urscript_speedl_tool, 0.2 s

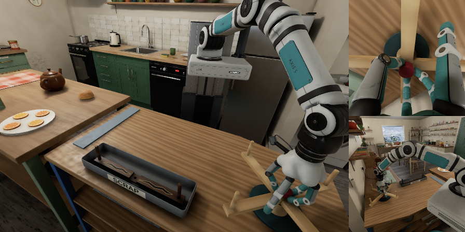R 347 426 292, 1 100 -1, 80 -1 -61, 27, tips 0 -22 145, 100 -32 140, 12 18 145, -13 17 145, -92 -30 144. Camera 510, 2 52 85, 100 -4 0

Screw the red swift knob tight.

speedl(in_tool([0.002, -0.001, 0.000, 0.01, 0.02, 2.01]), a=5)
rq_move(235)
set_thumb([0.000, 0.000, 0.000])
set_index([0.000, 0.000, 0.000])
set_middle([0.000, 0.000, 0.000])
set_ring([0.000, 0.000, 0.000])
set_little([0.000, 0.000, 0.000])
